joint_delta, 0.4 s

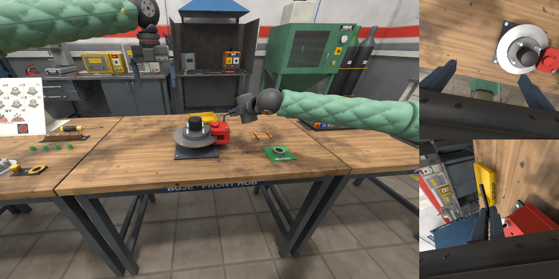R joints 101 60 -94 123 52 -46 145, 799 -182 144, 78 40 -49, -44 -22 -87, 5. L joints 119 36 -94 96 -66 100 -119, 750 123 288, 0 0 -100, 0 -100 0, 110. Torso joints 478. Base. Head -6 31. Camera 151 -11 410, 85 -9 -53, -10 -99 0

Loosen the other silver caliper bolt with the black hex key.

R505503494491537530454495 B500500500
